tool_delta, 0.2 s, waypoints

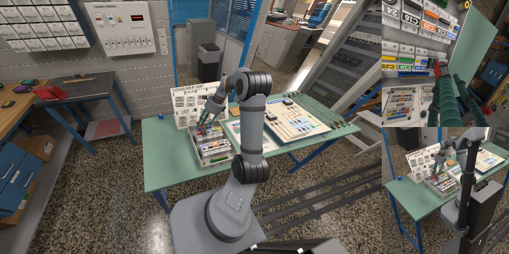R 66 600 557, -39 91 -11, -20 -20 -96, 44. Base. Camera 735, 0 73 68, 100 0 0

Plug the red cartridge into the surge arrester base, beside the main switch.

R503498509501500500487
